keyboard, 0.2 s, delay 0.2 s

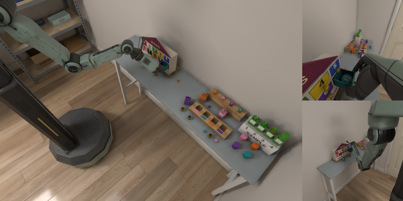R 37 899 855, 41 83 37, 66 0 -75, 27, tips 19 24 148, 19 88 150, 9 54 75, -14 52 67. Base. Camera 1008, -2 83 55, 100 2 0

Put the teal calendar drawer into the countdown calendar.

> d1 w1 x15
